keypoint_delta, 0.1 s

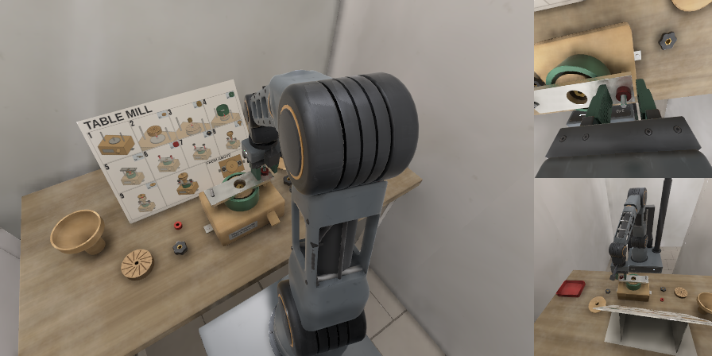R -8 512 466, 0 100 1, 86 0 51, 39. Base. Camera 662, 0 76 65, 100 0 0

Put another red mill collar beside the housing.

R500500500532500519468500481 B500500500
